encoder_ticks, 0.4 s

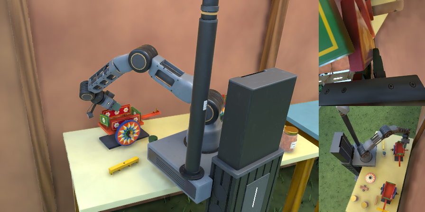R joints -32 55 77 -41 85 -40, 525 144 912, -2 -78 -63, 100 -2 -1, 9. Torso joints 508. Base. Camera -679 788 1585, 72 -54 -44, -59 -81 4
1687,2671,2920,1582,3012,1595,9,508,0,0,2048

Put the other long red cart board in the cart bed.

1687,2669,2920,1582,3012,1595,1,507,0,0,2047
